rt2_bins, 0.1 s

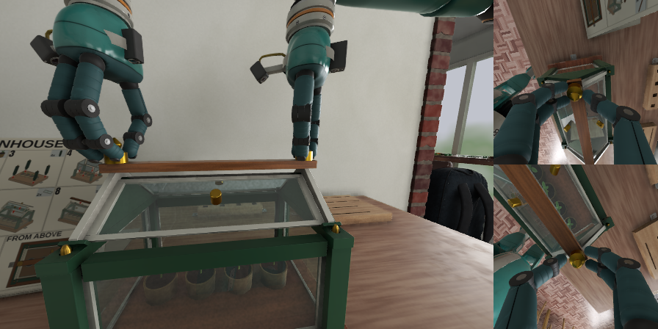R 321 -271 238, 0 1 -100, 49 -87 -1, 26, tips 0 -22 145, 12 21 146, -12 22 147. L 449 -57 239, -1 -1 -100, 73 -68 0, 19, tips 0 19 144, 12 -20 146, -12 -16 145. Base. Head -38 8. Camera 181 -57 248, 78 -61 -14, -61 -79 0

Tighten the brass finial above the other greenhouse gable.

0 128 128 128 128 128 128 200 128 127 129 128 128 128 128 128 128 128 128 128 129 129 140 218 128 127 128 128 128 128 128 128 128 128 128 128 128 128
